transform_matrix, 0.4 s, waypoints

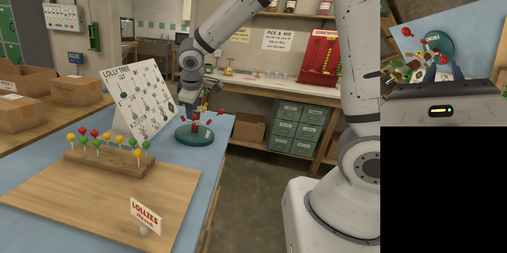R 500 -220 154, 4 -45 -89, 7 89 -44, 37. Base. Camera 322 466 421, 23 -88 -42, -95 -29 8
matrix: -0.997 0.065 0.045 0.500 0.038 0.895 -0.445 -0.220 -0.069 -0.442 -0.894 0.154; gripper: 0.037
base: 0.000 0.000 0.000

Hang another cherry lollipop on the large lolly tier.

matrix: -0.993 -0.074 0.093 0.554 -0.106 0.908 -0.405 -0.167 -0.055 -0.412 -0.910 0.180
